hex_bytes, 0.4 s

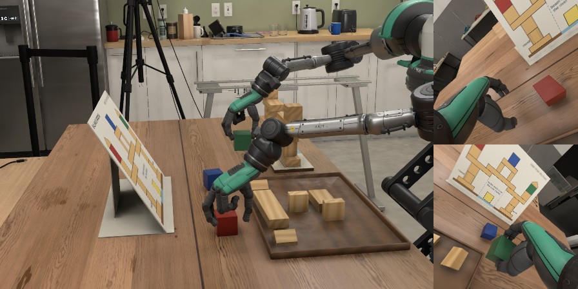R 65 429 1590, -1 100 0, -100 -1 -5, 46, tips 15 15 124, 24 76 125, 7 76 125, -10 43 56, -22 42 51. L 18 498 1139, 0 100 0, 99 0 13, 56, tips 15 -11 125, 24 -82 125, 6 -83 126, -10 -40 66, -21 -39 59. Base. Camera 580, -1 28 96, 100 2 0

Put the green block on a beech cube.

3CE6A269F81680D7E2ACE800800800800800800800800800800800800800800800A9E81A7A780080080068F800800800800800800800800800800800800800800800800800800
